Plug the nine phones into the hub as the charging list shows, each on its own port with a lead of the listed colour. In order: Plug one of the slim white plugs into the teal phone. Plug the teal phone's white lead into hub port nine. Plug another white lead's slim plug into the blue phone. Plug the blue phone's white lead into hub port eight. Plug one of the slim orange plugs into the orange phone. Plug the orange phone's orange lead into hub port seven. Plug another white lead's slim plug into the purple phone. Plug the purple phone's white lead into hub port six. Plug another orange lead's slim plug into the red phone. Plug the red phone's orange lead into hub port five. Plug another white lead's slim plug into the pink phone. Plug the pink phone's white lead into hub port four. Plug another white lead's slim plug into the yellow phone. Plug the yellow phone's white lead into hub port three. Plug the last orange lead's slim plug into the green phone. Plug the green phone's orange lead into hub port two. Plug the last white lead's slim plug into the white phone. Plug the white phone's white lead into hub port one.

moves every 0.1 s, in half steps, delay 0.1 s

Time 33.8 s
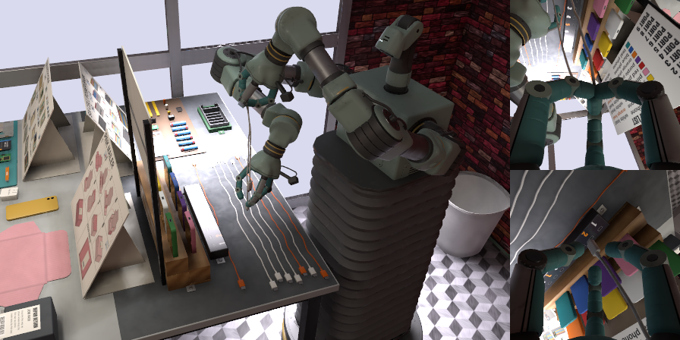C536 R506730540458587473428450451029t500477646i519511646m481511646e491660610 L502647529456588517458496409000t500507634i507496633m494496633e570635479

hold
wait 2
R503498497
R503498495
R502498493
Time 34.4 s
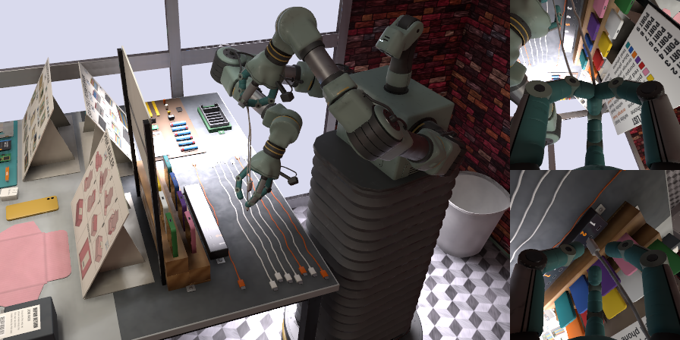C536 R506730539458586472429449452029t500477646i519511646m481511646e491660610 L502647529456588517458496409000t500507634i507496633m494496633e570635479

R500498492
hold
hold
hold
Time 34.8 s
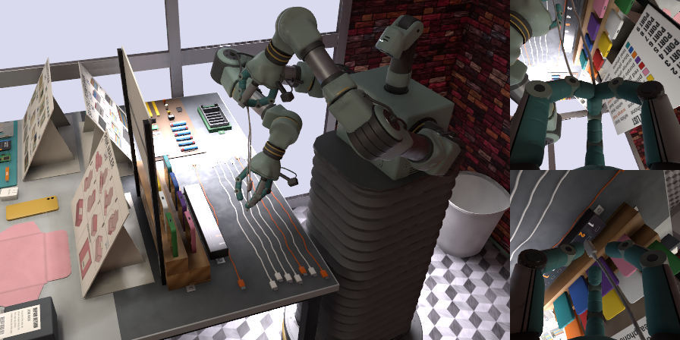C536 R506730538458586472429449452029t500477646i519511646m481511646e491660609 L502647529456588517458496409000t500507634i507496633m494496633e570635479

Rt500504500i497498500m503498500
Rt500505500i496498500m504498500
Rt500505500i496498500
Rt500505500i496498500m504498500
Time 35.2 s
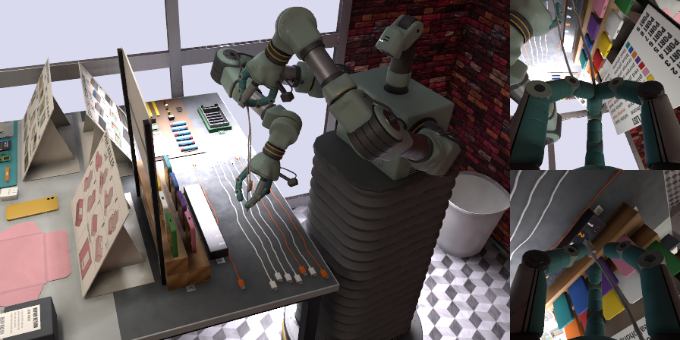C536 R506730538458586472429449452022t500481646i516509646m484509646e491660609 L502647529456588517458496409000t500507634i507496633m494496633e570635479

Rt500505500i496498500m504498500
Rt500505500i496498500m504498500
Rt500505500i496498500m504498500
Rt500505500i496497500m504497500
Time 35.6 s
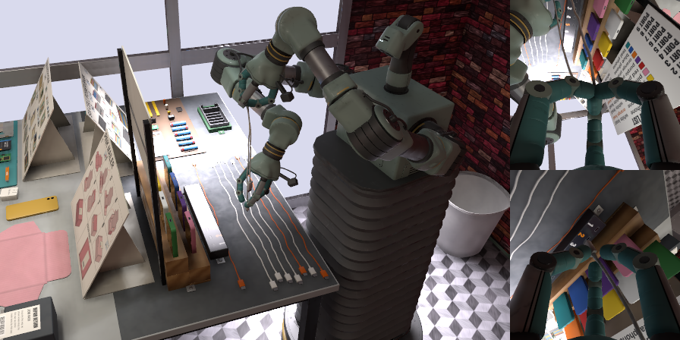C536 R506730538458586472429449452012t500487647i512507647m488507646e491660609 L502647529456588517458496409000t500507634i507496633m494496633e570635479

Rt500505500i496497500m504497500
Rt500505500i496497500m504497500
Rt500505500i495497500m504498500
Rt500501499i497499499m503499499
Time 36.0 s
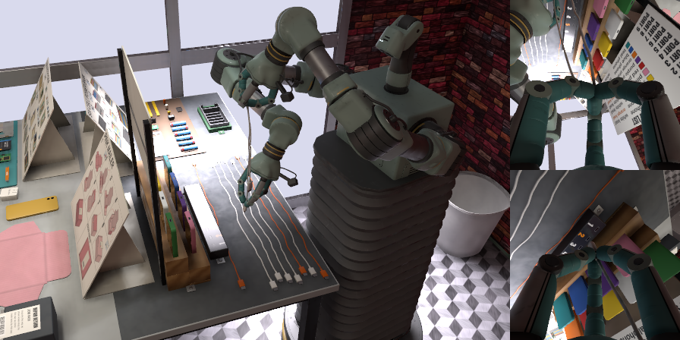C536 R506730538458586472429449452003t500493647i509505648m491505647e491660609 L502647529456588517458496409000t500507634i507496633m494496633e570635479

Rt500505497i492496496m508496496
Rt500506497
Ri492496496m508496496
hold
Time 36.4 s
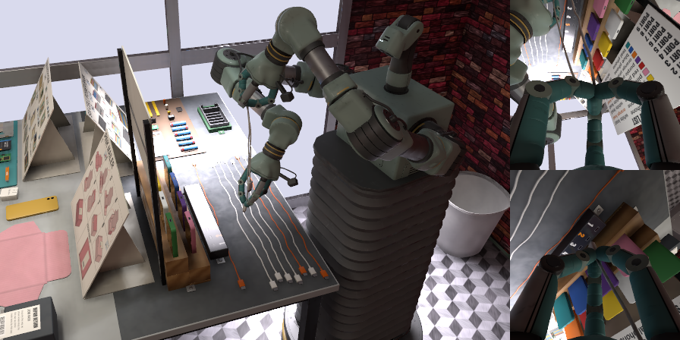C536 R506730538458586472429449452001t500494646i508504647m491504647e491660609 L502647529456588517458496409000t500507634i507496633m494496633e570635479

hold
R498496507t500507497i489494494m511494494 L499500504502496499500t500491493i488507491m511507491
R491494518502502499500t500508496i488494493m512494493 L497504509505494496500t500492494i489506492m510506492
R479490534501504497500 L491510519511486495500i490506492
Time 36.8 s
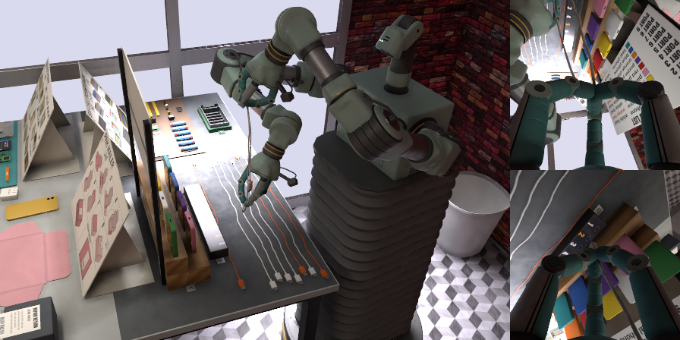C536 R506730538458586472429449452000t500494646i508504647m492504647e491660609 L502647529456588517459496409000t500507634i507496634m494496633e570635479

R465484550503506497500 L485516528516480491500t500492495i490505493m509506493e468524518
R447480573503508495500 L477526541521470487500i491505493
R432474592502510493500 L469534549527464485500t500493495m508505493
R421472610504512492500 L463538557532456482500
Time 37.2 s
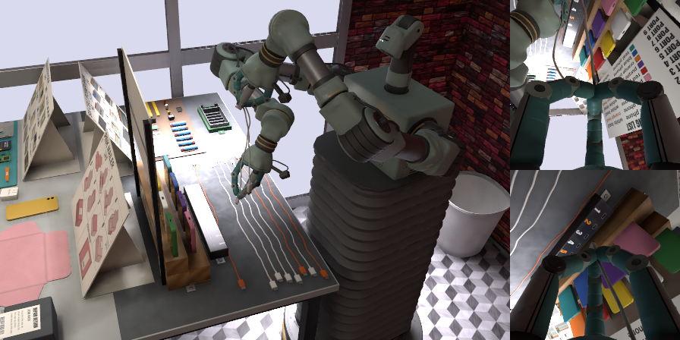C536 R498728549459588475425452454000t500495646i508504647m492504647e490660623 L499651535459589520472509404000t500507634i507496634m494496634e564639483

R413468619504514492500 L460542560534452481500
R411466624506514492500 L461544562536450481500m508505494
R409466624506516492500 L461546562538450480500i491505494
R409466626505516490500 L461546562538450480500
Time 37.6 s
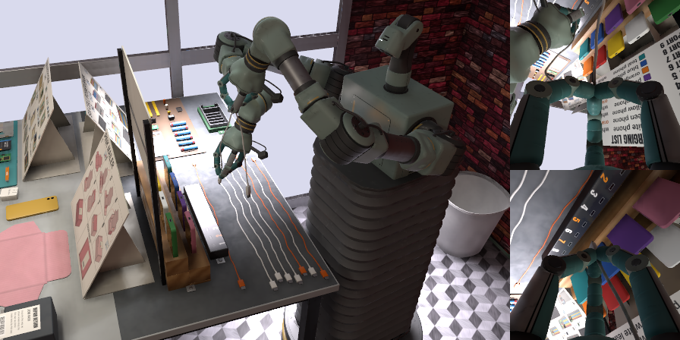C536 R483723568461590480420457459000t500495646i508504647m492504647e493660648 L492658545462589527500529404000t500507634i508496634m494496634e556646489

R409466624505516490500 L461546562538450480500
R406464623505516490500 L461546562538450480500
R402462616505516490500 L460544560538450480500
R393456587506516492500 L464544559536452482500
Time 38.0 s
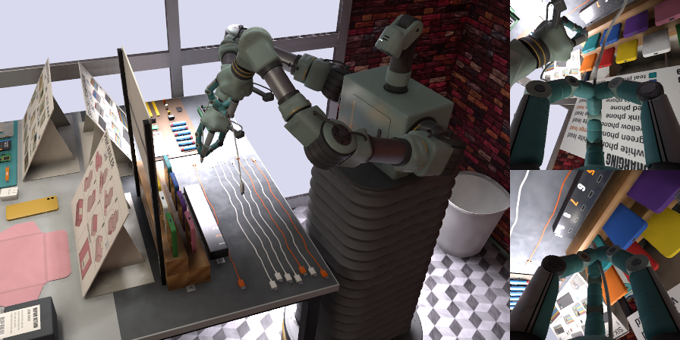C536 R468718588465593486414462465000t500495646i508504647m492504647e499662666 L485666555464587535530546416000t500507634i508496634m494496634e550655496

R388454549506516492500 L465540555535454483500
R392468504506514492500 L471536549531460484500
R404490473505510494500 L476530539527466487500
R425520467503506497500 L484520528520476490500
